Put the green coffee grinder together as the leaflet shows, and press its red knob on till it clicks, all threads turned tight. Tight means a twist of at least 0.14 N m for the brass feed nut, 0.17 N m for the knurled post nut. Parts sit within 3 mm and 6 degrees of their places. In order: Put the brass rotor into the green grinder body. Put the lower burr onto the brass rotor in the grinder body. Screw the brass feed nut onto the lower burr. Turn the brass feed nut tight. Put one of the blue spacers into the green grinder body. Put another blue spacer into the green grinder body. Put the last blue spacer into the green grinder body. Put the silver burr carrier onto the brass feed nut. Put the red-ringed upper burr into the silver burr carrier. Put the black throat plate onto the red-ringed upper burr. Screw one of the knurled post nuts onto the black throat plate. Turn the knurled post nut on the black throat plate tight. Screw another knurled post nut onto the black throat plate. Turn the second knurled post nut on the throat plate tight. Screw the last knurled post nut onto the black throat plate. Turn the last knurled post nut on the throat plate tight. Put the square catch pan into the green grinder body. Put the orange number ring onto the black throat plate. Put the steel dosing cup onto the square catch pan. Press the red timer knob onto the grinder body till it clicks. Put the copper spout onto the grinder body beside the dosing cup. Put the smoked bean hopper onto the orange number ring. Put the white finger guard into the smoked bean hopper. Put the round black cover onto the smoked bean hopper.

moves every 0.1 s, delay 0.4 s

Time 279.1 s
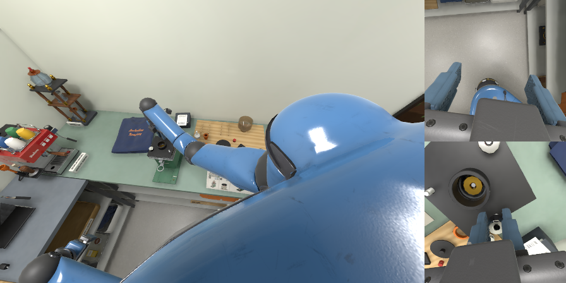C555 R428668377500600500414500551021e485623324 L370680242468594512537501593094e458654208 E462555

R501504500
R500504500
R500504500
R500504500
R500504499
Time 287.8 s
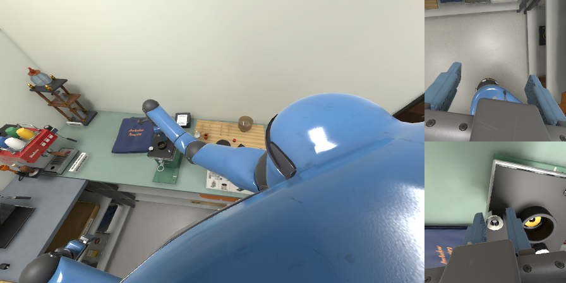C555 R429672379500600500544500410031e486623325 L371680242468594512537501593094e459654207 E462555

R501499499500449500500
R501499499500449500500
R500500500500449500500
R500500500500449500500
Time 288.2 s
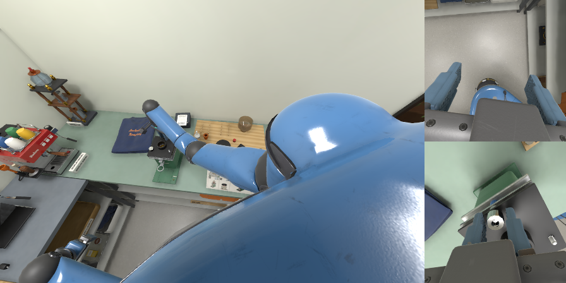C555 R429672379500600500595500467031e486623324 L370680242468594512537501593094e458654207 E462555

R500500500500449500500
R500500500500449500500
R500499500500450500500
R500499500500449500500
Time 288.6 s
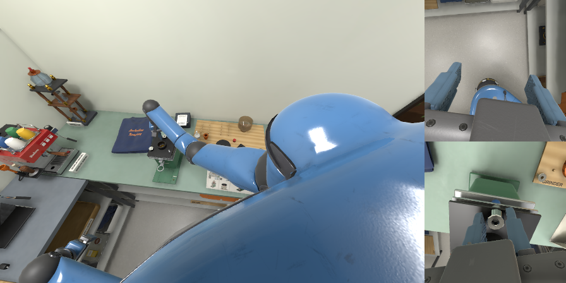C555 R429672379500600500590500544031e486624324 L370680242468594512537501593094e458654207 E462555

R500499500501449500500
R500500500501449500500
R500500500500449499500
R500500500500449499500
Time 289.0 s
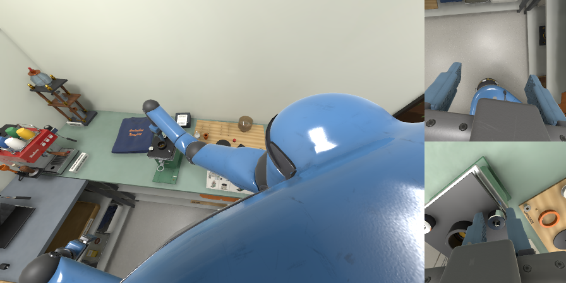C555 R429672379500600500533500594031e486623324 L370680242468594512537501593094e458654207 E462555

R500500500500449500500
R501500500500449500500
R501499500500449500500
R500499499500449500500
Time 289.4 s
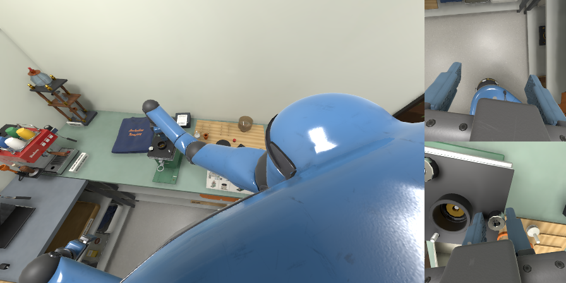C555 R429672379500600500456500590031e486623324 L370680242468594512537501593094e458654207 E462555

R500500499500449500500
R500500500500449500500
R500500500500453500500
R500499500500471500500
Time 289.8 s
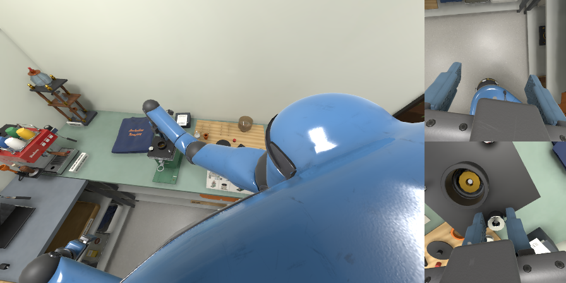C555 R429672379500600500405500533031e486624324 L370680242468594512537501593094e458654207 E462555

hold
hold
R500500500500500500483
hold
